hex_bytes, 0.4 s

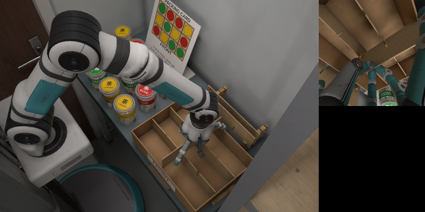R 103 970 454, -5 100 7, -60 -8 79, 5, tips 0 -2 143, 110 -36 130, 8 12 145, -8 12 145, -111 -36 129. Base. Camera 1155, -2 85 52, 100 2 0

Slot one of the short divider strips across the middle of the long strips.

8017D1A4B800800800FFF800800800800800800800800800800800800800800800800800800
